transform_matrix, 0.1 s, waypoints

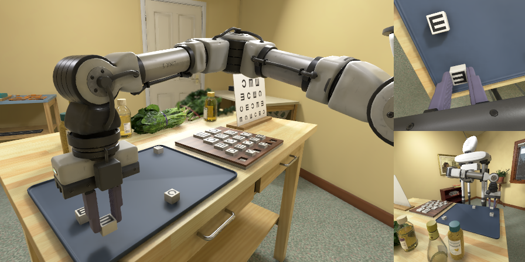R 592 306 45, 0 0 -100, -7 -100 0, 24. Base. Camera 284 430 288, 63 -72 -29, -75 -66 1
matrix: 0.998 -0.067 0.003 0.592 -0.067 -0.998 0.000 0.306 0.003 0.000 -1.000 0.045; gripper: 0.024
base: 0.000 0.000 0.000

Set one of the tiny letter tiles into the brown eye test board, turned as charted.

matrix: 0.999 -0.051 0.003 0.592 -0.051 -0.999 -0.001 0.288 0.003 0.001 -1.000 0.057; gripper: 0.000
